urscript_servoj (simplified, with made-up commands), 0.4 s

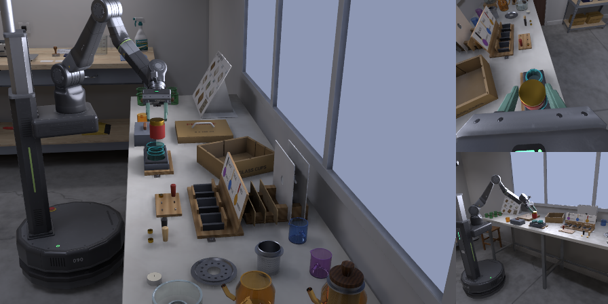R joints 55 49 80 -69 38 -77, 327 -650 177, -20 -72 -67, -96 27 0, 55. Torso joints 485. Base. Camera -131 -2465 784, 36 86 -37, 92 -38 2
servoj([0.9628, 0.8551, 1.3971, -1.2129, 0.6638, -1.3412])
rq_move(127)
set_torso([0.485])
set_base([0.000, 0.000, 0.0000])

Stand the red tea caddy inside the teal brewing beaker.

servoj([0.9905, 0.8752, 1.4195, -1.2753, 0.6325, -1.2865])
rq_move(136)
set_base([0.000, 0.000, 0.0001])
